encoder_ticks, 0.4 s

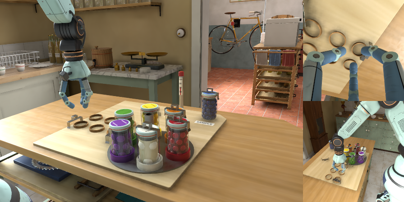R joints -18 25 110 -2 41 -66, 437 145 108, 0 0 -100, 7 100 0, 35, tips 0 -25 147, 22 13 147, -22 13 147. Torso joints 318. Base. Camera -143 -511 366, 81 51 -30, 52 -85 -4
1838,2330,3302,2022,2517,1299,35,0,-25,147,22,13,147,-22,13,147,318,0,0,2048

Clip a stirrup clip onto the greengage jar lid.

1787,2396,3243,2027,2506,1308,35,0,-25,147,22,13,147,-22,13,147,318,0,0,2048
